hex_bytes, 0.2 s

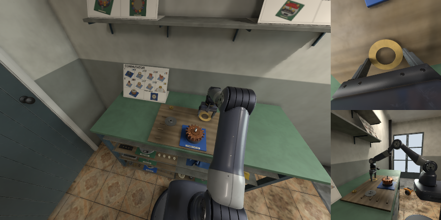R 313 653 571, 0 100 0, -98 0 21, 94. Base. Camera 690, 0 72 70, 100 0 0

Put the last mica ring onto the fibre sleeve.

8E085E64A80080080040D800800800
